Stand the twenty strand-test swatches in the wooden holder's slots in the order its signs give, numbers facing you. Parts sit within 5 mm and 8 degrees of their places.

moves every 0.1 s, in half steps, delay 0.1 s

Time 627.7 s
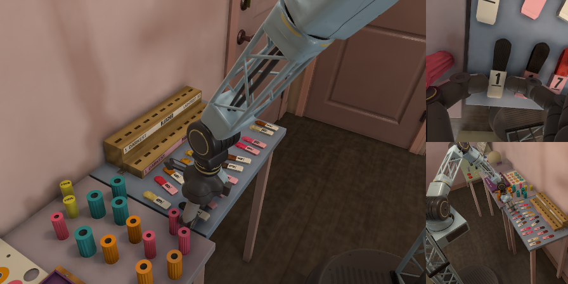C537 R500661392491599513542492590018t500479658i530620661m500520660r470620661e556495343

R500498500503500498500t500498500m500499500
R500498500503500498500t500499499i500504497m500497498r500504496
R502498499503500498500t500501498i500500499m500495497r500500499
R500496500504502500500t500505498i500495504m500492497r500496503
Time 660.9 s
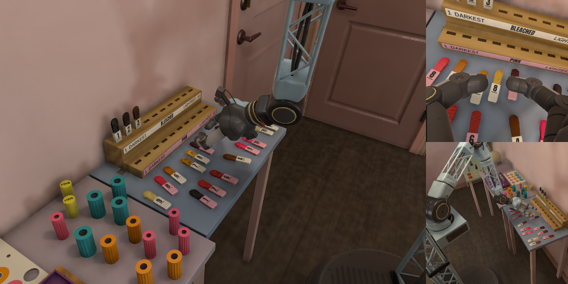C537 R506634441436567537540488591023t500476658i530624657m500523660r470625657e552474384

R570530502482498461500i500501500
R559536507482498461500
R551538512482498461500
R541540519481498463500
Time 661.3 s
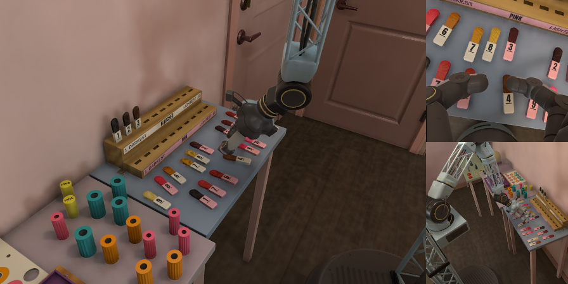C537 R520641441456586527536489593023t500476658i530626656m500523660r470625657e555468398

R531540523481498463500
R521538525481496463500
R511532524481496463500
R504526521482498464500
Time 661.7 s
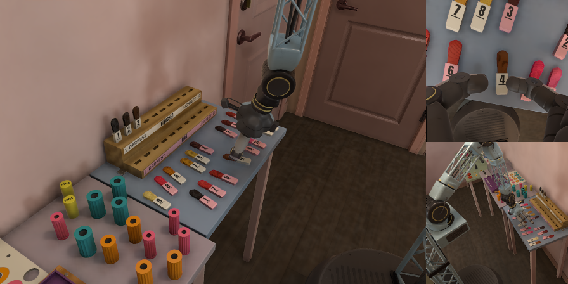C537 R527650445481597515532492595023t500476658i530625657m500523660r470624657e557469420

R502520518483498470500
R499514510488498477500
R499508506491498487500
hold
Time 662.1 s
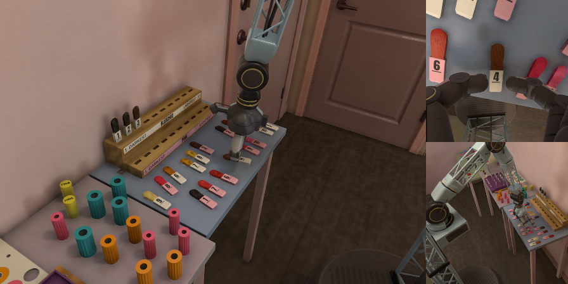C537 R528654447500600505529496596023t500476658i530625657m500523660r470624657e558473434

R503502501499500498500
hold
R500500500
R498502501
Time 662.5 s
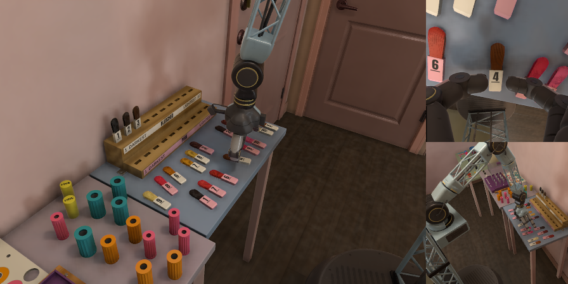C537 R528654447501600503529496596023t500476658i530625657m500523660r470624657e558473434

R500510500
R499520498
R499524498
R500522500
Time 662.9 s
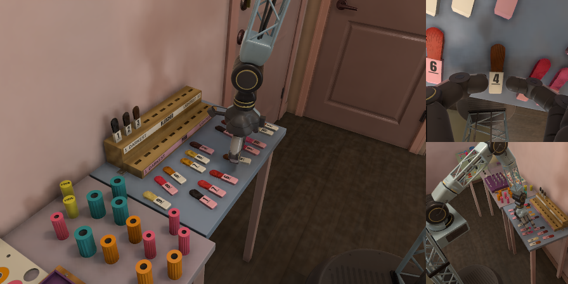C537 R528657447501600503529496596023t500476658i530625657m500523660r470624657e557477435

R500518500
R500512500
R500506500
hold
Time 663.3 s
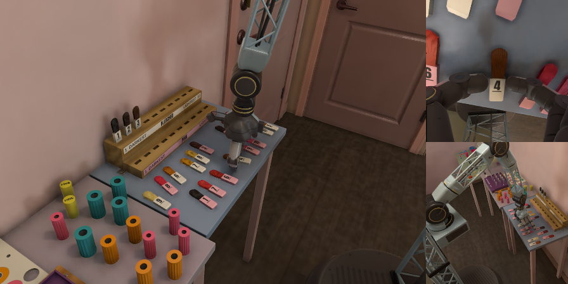C537 R528661447501600503529496596023t500476658i530625657m500523660r470624657e556479435

hold
Rt500502500m500498500
R500500500502500499500t500505500m500495500
R500500500503500498500
R499498498504500500500t500504500m500495500
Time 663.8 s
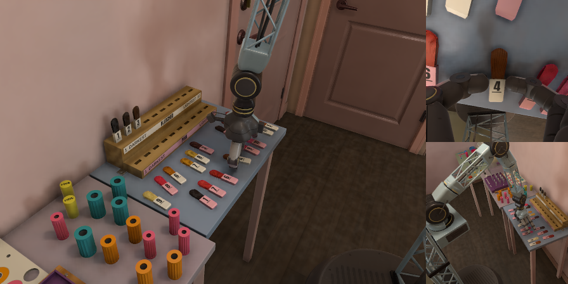C537 R528661447501600504529496596020t500477658i530625657m500521660r470624657e555479434

R499498498504500500500t500499500m500499500
Rt500500499i500499501m500497499r500499501
R500498500503500498500t500501498i500495504m500495497r500496504
R500496500504500500500i500493506m500496498r500494505
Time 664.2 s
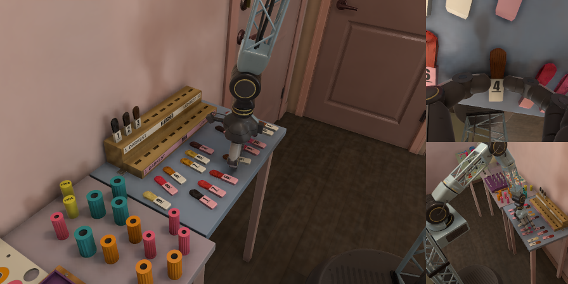C537 R528660447502600507529493595015t500479658i530624657m500518660r470624658e554479429

R501494497t500504498i500493506m500494497r500492506
R502492499504500502500i500492506r500492506
R500484500506500510500t500505498i500492506m500493497r500492506
R498476497509502518500i500493505r500492505
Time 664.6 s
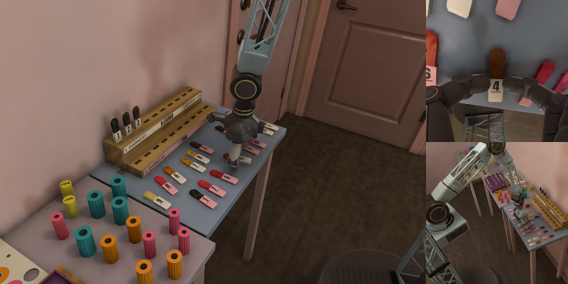C537 R528659447501600510529490595015t500479658i530615665m500518660r470615665e553477424

R494468494512502526500i500492505r500492505
R488462496515502531500i500493505m500492497r500492505
R477452498517502534500i500494504r500492505e498480390
R467446500518504536500i500496502r500492505e499488387
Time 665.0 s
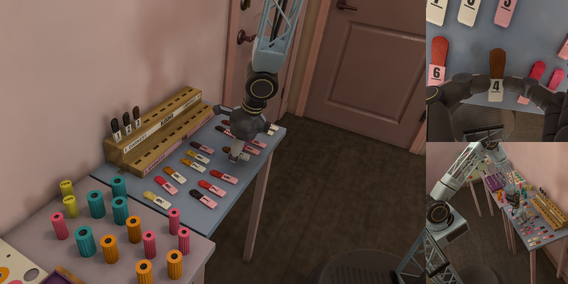C537 R525652447482596519533488594015t500479658i530607671m500518660r470605671e554471408

R453442501519502537500i500501499m500492496r500494503e501492397
R443442508519502537500i500499500e500500407
R435448513518502536500i500497501e496512417
R425454517518502536500i500496502r500498501
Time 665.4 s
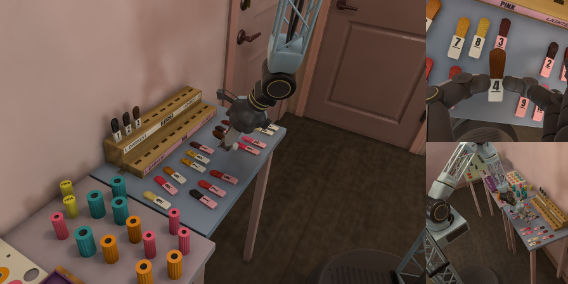C537 R514639448458585531538486591015t500479658i530604672m500518660r470598675e554470389

R416460521519502537500i500495502r500497501
R409466525518502539500i500495502
R407476526517502537500e476564459
R407484529517502537500i500496502e471576462
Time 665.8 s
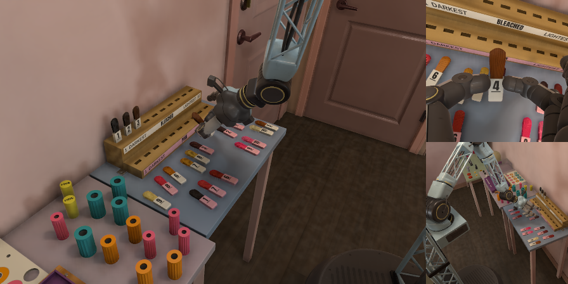C537 R496630454438567541543485589015t500479658i530597675m500518660r470595676e551479380

R406492525518502539500e468588468
R407498526518500539500e467598478
R412504526518500539500e469606484
R416508525516500540500e470612491
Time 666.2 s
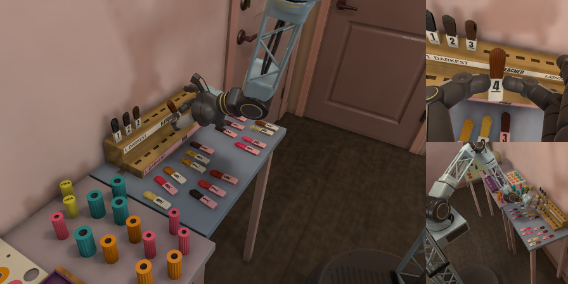C537 R476628459423543548547487587015t500479658i530594677m500518660r470595676e544498375

R428510525516500540500
R440512522517500537500
R453512519516500535500
R465512516514500534500
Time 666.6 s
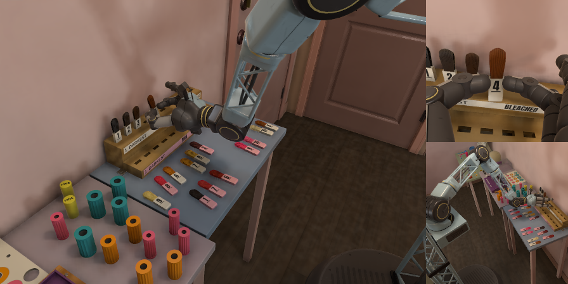C537 R461629464416515551550490586015t500479658i530594677m500518660r470595676e540519376

R479510511509500525500
R488508508505498516500e495548503
R496504505
hold
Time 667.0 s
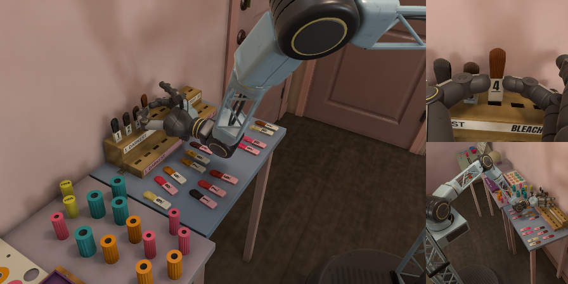C537 R456630466414499551551493586015t500479658i530594677m500518660r470595676e539530377

hold
hold
R497506499501504502500
R496512500501508502500
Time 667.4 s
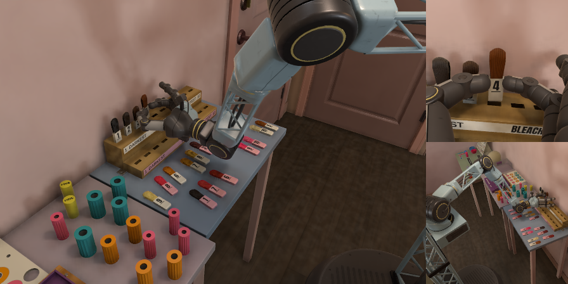C537 R456630467415498552552493585015t500479658i530594677m500518660r470595676e539531378

R497514499500506500500
R501514502
R501514502
R501512502502500499500
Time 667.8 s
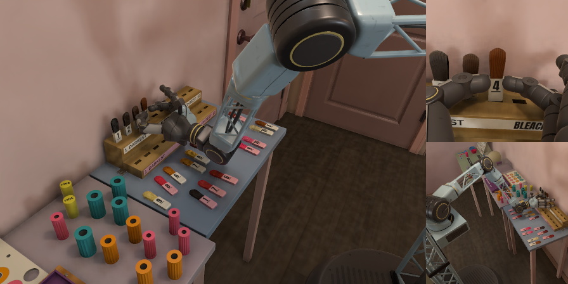C537 R456634467416498554554493584015t500479658i530594677m500518660r470595676e539534378

R500508500
R500506500502500499500
hold
hold
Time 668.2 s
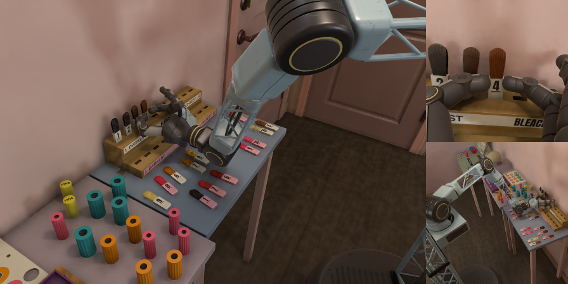C537 R456635467416498554554491584015t500479658i530594677m500517660r470595676e539535378

hold
Rt500502499m500496498
R503502501498498501500t500501500m500499500
Rt500499500m500501500
hold
Rt500498500m500502500
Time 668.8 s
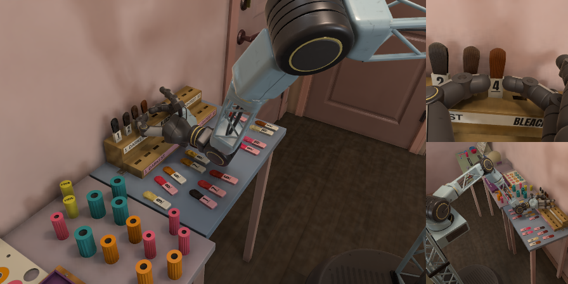C537 R456635467416498554553491584015t500479658i530594677m500518660r470594676e539535378

Rt500498500m500502500
Rt500497500m500503500
R503502501t500498500
R508500497
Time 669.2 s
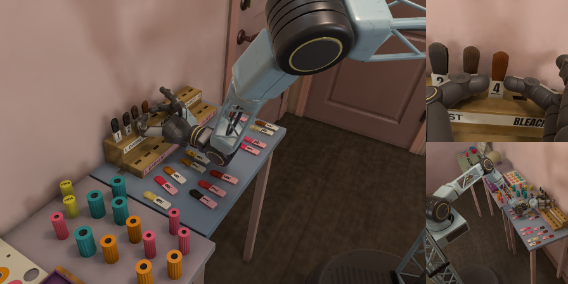C537 R456635467416498554553491584020t500476658i530594677m500520660r470594676e539535378

R515500493496500498500
R529496486493500493500
R542492480490500488500r500501499e505446478
R559488481485500481500i500504498m500501500r500505498e508424478
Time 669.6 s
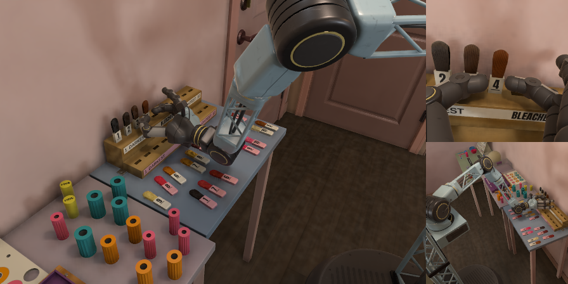C537 R461634465416503553553491584022t500476658i530594677m500521660r470594676e539528375

R570484483482500476500i500516491r500515492e510406486
R584486494480502472500i500517491r500517491e512398497
R591488501480502472500i500516490r500516490
R597492511482502471500i500515489r500515489
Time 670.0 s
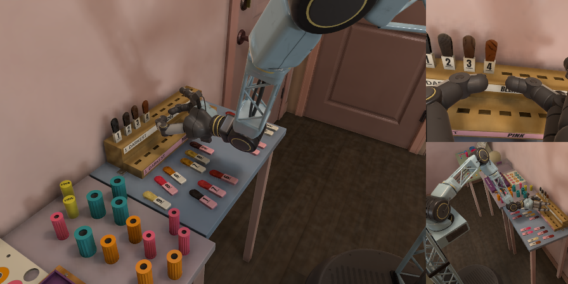C537 R477632462418525552552493585023t500476658i530609669m500522660r470609669e542509375

R600494519481502470500i500513490r500512490e516412540
R603496524479502471500r500509493e517416549
R604496526479502471500i500505496r500505496e520420556
R604500526481500470500e521424562
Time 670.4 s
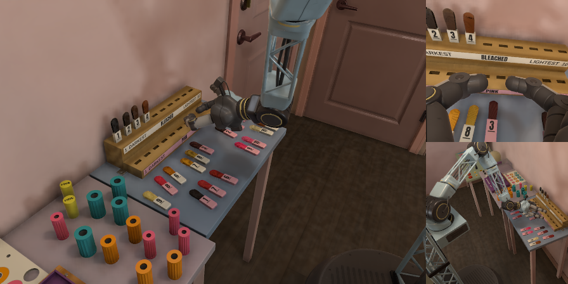C537 R499631465426548548552495585023t500475658i530623658m500522660r470624658e545491384

R604502526481500470500e523430569
R603508524482502471500
R600512526481502470500
R595520529481502470500
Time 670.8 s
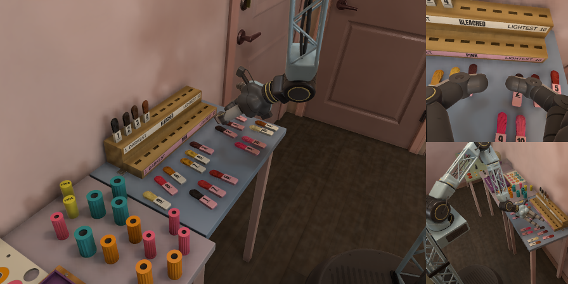C537 R521633469439568541552496585023t500475658i530625657m500522660r470624657e550478399

R589524535481502470500e527462590
R581528541481502470500e527470590
R573532543481502470500
R564534547481502470500
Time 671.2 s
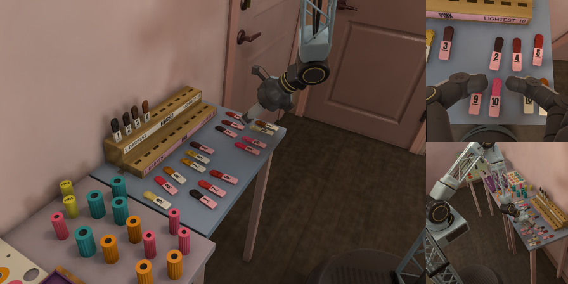C537 R540639476455584531552496585023t500475658i530625657m500522660r470624657e555472418

R556534550482502471500e538484611
R543530548484502475500e534492597
R533526543486502478500e539494594
R527524538487502480500e548492600
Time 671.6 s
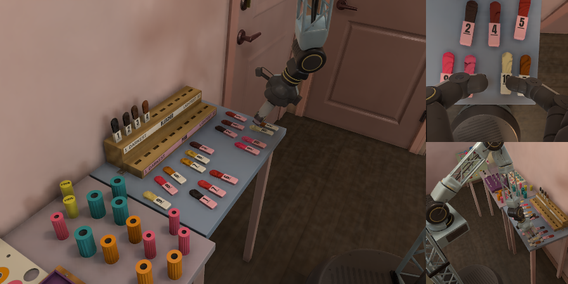C537 R551646486473594520553497585023t500475658i530625657m500522660r470624657e562470438

R521520532488502481500e552492595
R513514525490500485500e550494585
R509514518491500487500e555496586
R508514516492500488500e565500594
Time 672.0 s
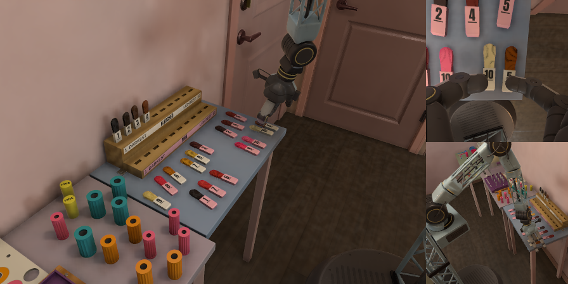C537 R555650492485598513553497584023t500475658i530625657m500522660r470624657e572469457

R509512518492502488500e574502597
R508510516492502488500e577508598
R504508514494500490500e576516592
R505510511492500488500e566522581
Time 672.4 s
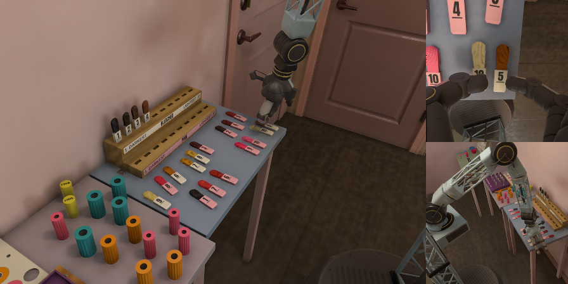C537 R557653495494599509554496584023t500475658i530625657m500522660r470624657e587471476

R504508509491502489500e554524565
R502508506492502491500e537522547
R501506502496500493500
R500502500498500497500
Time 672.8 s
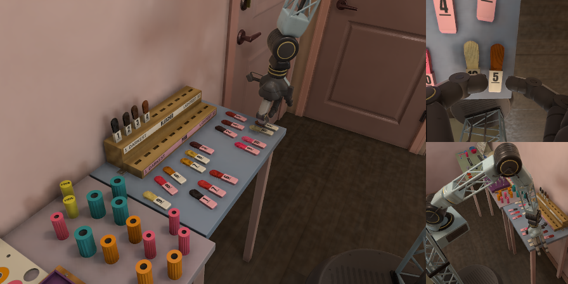C537 R557654497501600504554496584023t500475658i530625657m500522660r470624657e594476485

hold
hold
R502510499
R502520499
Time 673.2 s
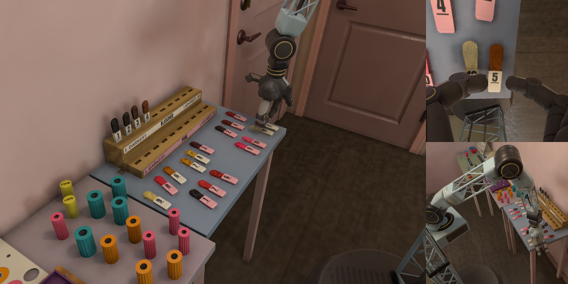C537 R557654497502600503554496584023t500475658i530625657m500522660r470624657e595476486

R500524500500502500500
R498522501
R500518500
R502514499
